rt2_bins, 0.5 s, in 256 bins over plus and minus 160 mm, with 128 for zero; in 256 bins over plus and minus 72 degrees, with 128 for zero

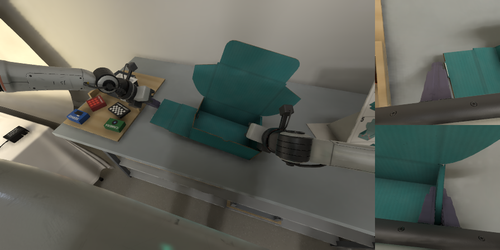R 540 -131 22, 69 10 -72, -2 -99 -16, 9. L 548 267 29, 48 -39 -78, -11 -92 39, 0. Base. Head 17 52. Camera 140 22 489, 59 18 -79, 29 -96 0

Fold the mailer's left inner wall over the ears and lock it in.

0 128 130 128 116 128 128 255 128 108 152 128 128 128 255 128 128 128 128 128
